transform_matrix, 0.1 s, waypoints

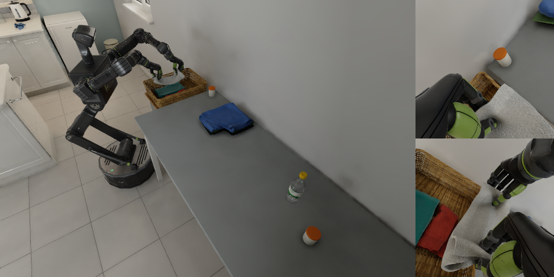R 431 125 1004, 7 1 -100, 95 32 7, 5, tips 11 30 125, 21 49 125, 3 51 127, -13 49 123, -28 49 109. L 589 185 1003, -4 -1 -100, -96 -29 4, 4, tips 18 -30 124, 22 -50 126, 5 -48 126, -13 -47 122, -28 -49 109. Base. Camera 828 -1377 1811, -1 71 -70, 100 0 -2
right matrix: -0.318 0.946 0.070 0.431 0.948 0.318 0.013 0.125 -0.010 0.070 -0.997 1.004; gripper: 0.005; thumb: 0.011 0.030 0.125; index: 0.021 0.049 0.125; middle: 0.003 0.051 0.127; ring: -0.013 0.049 0.123; little: -0.028 0.049 0.109
left matrix: 0.294 -0.955 -0.036 0.589 -0.956 -0.294 -0.013 0.185 0.002 0.038 -0.999 1.003; gripper: 0.004; thumb: 0.018 -0.030 0.124; index: 0.022 -0.050 0.126; middle: 0.005 -0.048 0.126; ring: -0.013 -0.047 0.122; little: -0.028 -0.049 0.109
base: 0.000 0.000 0.000

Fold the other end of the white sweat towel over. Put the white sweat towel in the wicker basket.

right matrix: -0.317 0.946 0.066 0.430 0.948 0.317 0.010 0.126 -0.011 0.066 -0.998 1.005; gripper: 0.000; thumb: 0.020 0.076 0.102; index: 0.018 0.024 0.112; middle: 0.006 0.035 0.118; ring: -0.013 0.047 0.122
left matrix: 0.303 -0.952 -0.034 0.588 -0.953 -0.303 -0.013 0.187 0.002 0.036 -0.999 1.003; gripper: 0.000; thumb: 0.021 -0.071 0.104; index: 0.018 -0.025 0.112; middle: 0.005 -0.035 0.119; little: -0.028 -0.050 0.109
base: -0.005 0.066 0.119
